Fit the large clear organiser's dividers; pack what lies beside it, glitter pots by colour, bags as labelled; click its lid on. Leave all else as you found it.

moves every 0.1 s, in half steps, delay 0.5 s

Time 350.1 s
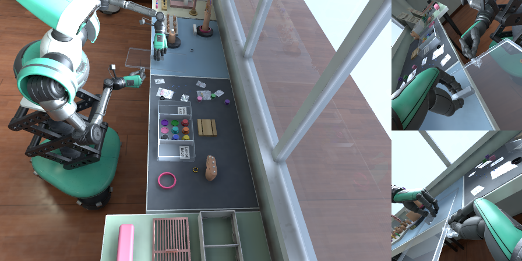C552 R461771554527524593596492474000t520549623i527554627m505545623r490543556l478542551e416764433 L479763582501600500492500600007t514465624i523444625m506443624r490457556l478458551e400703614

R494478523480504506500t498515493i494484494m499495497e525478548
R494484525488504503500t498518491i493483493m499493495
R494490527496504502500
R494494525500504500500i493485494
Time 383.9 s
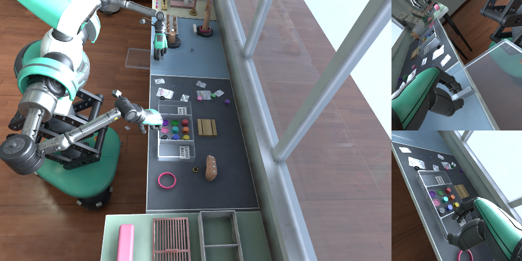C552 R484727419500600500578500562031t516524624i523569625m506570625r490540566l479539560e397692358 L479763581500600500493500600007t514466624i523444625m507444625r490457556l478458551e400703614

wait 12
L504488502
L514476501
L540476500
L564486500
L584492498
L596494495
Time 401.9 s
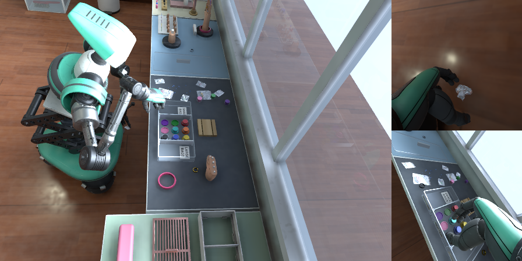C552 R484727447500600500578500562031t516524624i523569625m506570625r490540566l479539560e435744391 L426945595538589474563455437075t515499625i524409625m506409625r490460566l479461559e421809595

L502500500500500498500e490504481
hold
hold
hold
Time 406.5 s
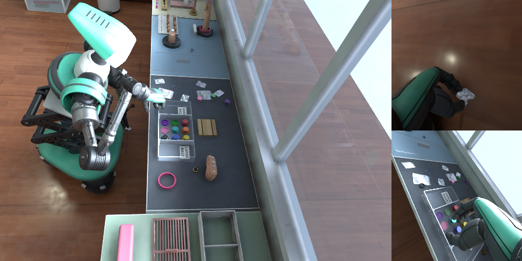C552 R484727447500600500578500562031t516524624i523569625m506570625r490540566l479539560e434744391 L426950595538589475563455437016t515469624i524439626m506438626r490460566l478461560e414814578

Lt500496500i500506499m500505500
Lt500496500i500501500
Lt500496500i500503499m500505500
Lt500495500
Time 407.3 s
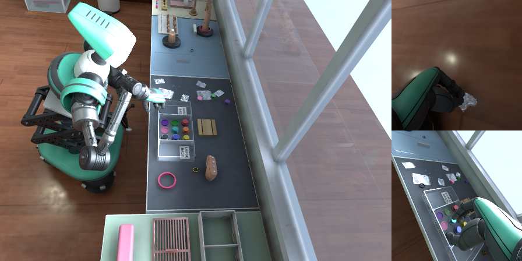C552 R484727447500600500578500562031t516524624i523569625m506570625r490540566l479539560e434744391 L426950595538589475563455437000t515461625i524451625m506449625r490460566l478461560e414814578

Lt500495499i500499500
Lt500494498i500501499m500501499r500500499l501500499
Lt500496498
Lt501496499
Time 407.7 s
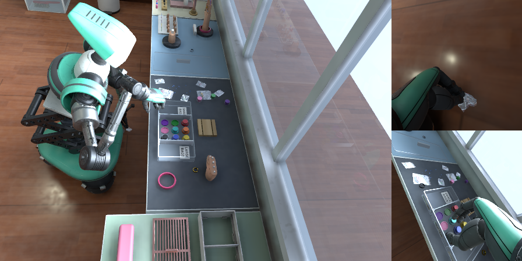C552 R484727447500600500578500562031t516524624i523569625m506570625r490540566l479539560e434744391 L426950595538589475563455437000t515460626i524452625m506450626r490460566l478461560e414814578

Lt501495499r500500499l500500499
Ll500500499
hold
Lt501496499
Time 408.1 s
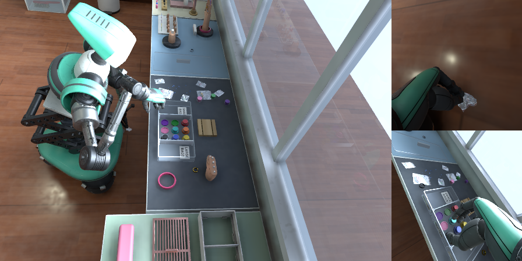C552 R484727447500600500578500562031t516524624i523569625m506570625r490540566l479539560e434744391 L426950595538589475563455437000t514459625i523452625m506449625r490460565l479461558e414814578

L502498500e507498513
Le514496525
L502498500
Li500498500
hold
Lt500496498
hold
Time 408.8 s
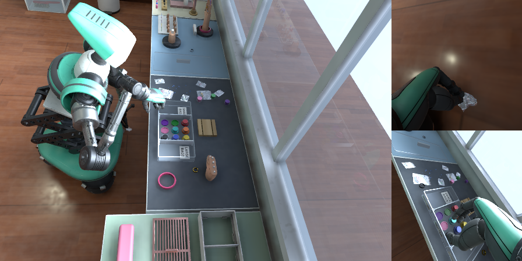C552 R484727447500600500578500562031t516524624i523569625m506570625r490540566l479539560e434744391 L426950595538589475563455437000t514459625i523452625m507449625r490460564l479461558e414813579

Li501499500
Lt501495499
Lt501494499m500502500r500499499l500500499
Lt501495499r500499498
Lt500496499m500501500r500499499
Lt500497499i501498500
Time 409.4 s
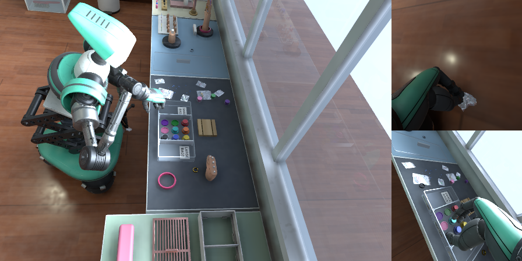C552 R484727447500600500578500562031t516524624i523569625m506570625r490540566l479539560e435744391 L426949595538589475563455437000t514460625i523452625m506449625r490460564l479461558e416813582

Li501497500r500500502l500500501
hold
Ll500500502
Li500498500
hold
hold
hold
Lt501496499
Ll501500499
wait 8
L500496500
L500494500
L500492502
L500492500
L502488500
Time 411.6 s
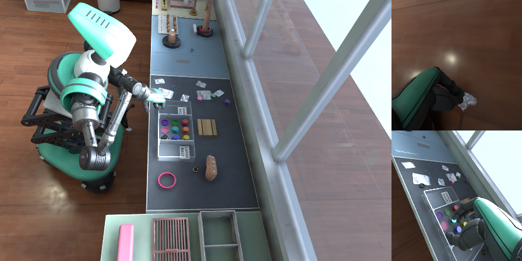C552 R484727447500600500578500562031t516524624i523569625m506570625r490540566l479539560e435744391 L426949595538589475563455437000t514460625i523452625m507450626r490459565l479461558e416813582

L500480500
L502474502
L507468505e527474552
L507460509
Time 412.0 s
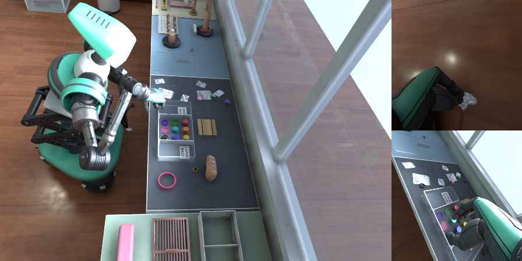C552 R484727447500600500578500562031t516524624i523569625m506570625r490540566l479539560e435744391 L426948595538589475563455437000t514460625i523452625m507450626r490459565l479461558e419811588

L507452515
L510450517
L512450517
L511454515
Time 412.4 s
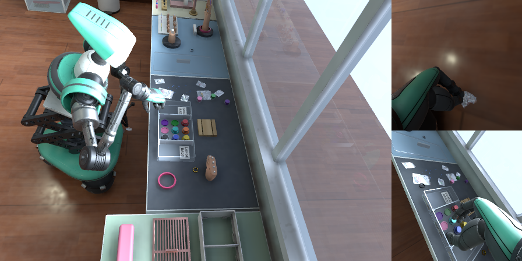C552 R484727447500600500578500562031t516524624i523569625m506570625r490540566l479539560e434744391 L426944596538589475563455437000t514460625i523452625m507450626r490459565l479461558e424807598

L509460511
L505476508500502500500
hold
hold
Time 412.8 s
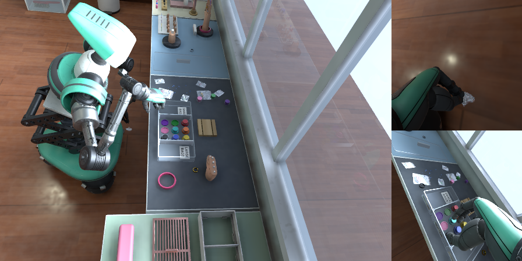C552 R484727447500600500578500562031t516524624i523569625m506570625r490540566l479539560e434744391 L427935598538589475563456437000t514460625i523452625m507450626r490459565l479461558e427800608

hold
hold
hold
hold
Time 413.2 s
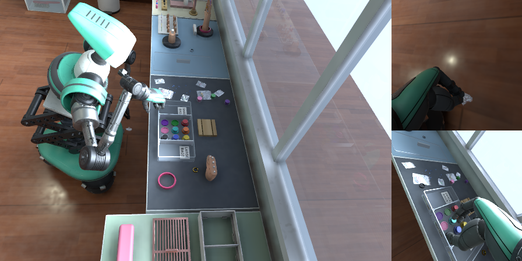C552 R484727447500600500578500562031t516524624i523569625m506570625r490540566l479539560e434744391 L429927601537589475563456437000t514460625i523452625m507450626r490459565l479461558e429794616

Lt500498499i500497501m499498500r500502499l501502500
Lt503503499i500496501m499496500r499500503
Lt504508501r499500504
Lt504510501i500496501m499496500r499500504l501502500
Lt502513502i500496501m499496500r499500504l501501501
Lt500512501i500496501m499496500r499499504l501501501
Lt499512501i499496501m499496500r499499504l501501501
Lt499511500m500496500r499499504l501501501
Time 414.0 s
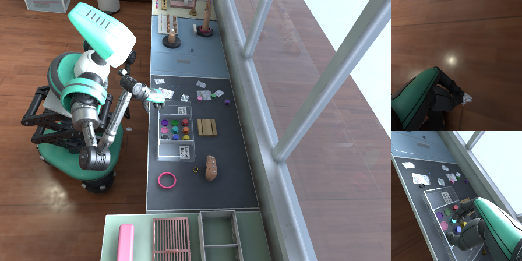C552 R484727447500600500578500562031t516524624i523569625m506570625r490540566l479539560e434744391 L429927601537589475563456436000t514460625i523451625m506448626r490460565l480462558e429794616

Lt498511499i499496501m500496499r500499504l501501501
Lt498510499m500496499r500499504l501501501
Lt498510499i499496501m500496500r500499504
Lt499509499m500496500r500498504l501501501
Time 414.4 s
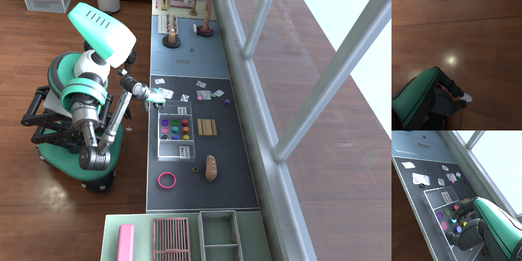C552 R484727447500600500578500562031t516524624i523569625m506570625r490540566l479539560e434744391 L429927601537589475563456436011t518473626i522451625m505443625r489460570l480464560e429794616

Lm500496500r500498504
Lt500503499m500496500r500498504
Lm500495500r500498504
Lt500499500m500495500r500498504l501500500
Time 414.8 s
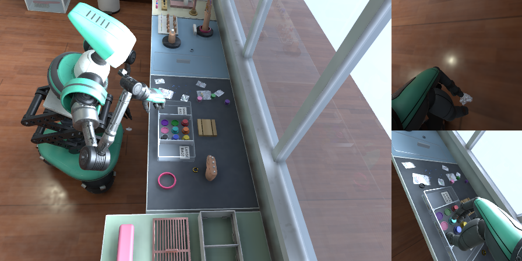C552 R484727447500600500578500562031t516524624i523569625m506570625r490540566l479539560e434744391 L429927601537589475563456436027t516486626i521451625m505438625r489459575l480465561e429794616

Lt500499500m500495500r500498504
Lm500494501r500497504
Lr500498504
Lt500501500i500490503m500496501r500498503
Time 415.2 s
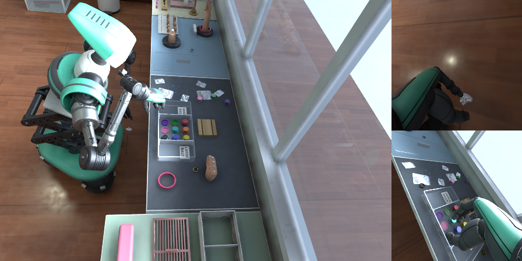C552 R484727447500600500578500562031t516524624i523569625m506570625r490540566l479539560e434744391 L429927601537589475563456436038t515495625i520450625m505433625r489457580l481466562e429794616

Lt500507500i501477504m499491501r500496510l500501504
Lt500513500i501457502m500484502r500481526l499497524
Lt500516499i501456498m500479501r500463533l493471545
Lm500483500r499446524l491443540
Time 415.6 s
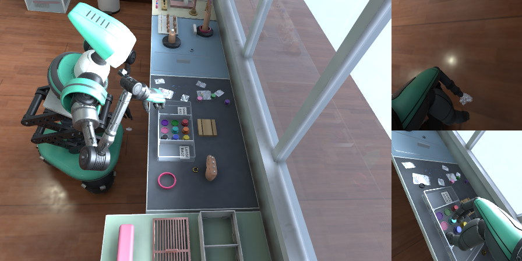C552 R484727447500600500578500562031t516524624i523569625m506570625r490540566l479539560e434744391 L429927601537589475563456436040t515494625i520450625m504427625r489454585l481466562e429794616

Lt500506498m500486498r499464511l490439519
Li500492497m500490498r499481500l494456497
Lr500491498l501484494
Lt500501500l501491496
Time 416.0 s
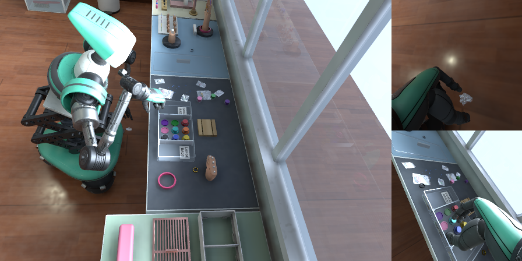C552 R484727447500600500578500562031t516524624i523569625m506570625r490540566l479539560e434744391 L429927601537589475563456436062t515500625i520429629m504417627r489449598l482467569e429794616

Lm500507501r500493498l501506503
Li501497499r498492498l499506503
Li502497499m499508501r498492497
Lm499508500r498493497l500503501
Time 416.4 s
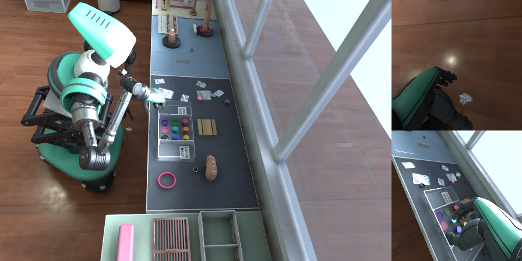C552 R484727447500600500578500562031t516524624i523569625m506570625r490540566l479539560e434744391 L429927601537589475563456436096t515511623i521398625m504397626r488400623l471405607e429794616

Lm500508500r499493497l500502501
Lm500508500r499493497l501502501
Lm500508500r499493496
Lm500508499r499493496
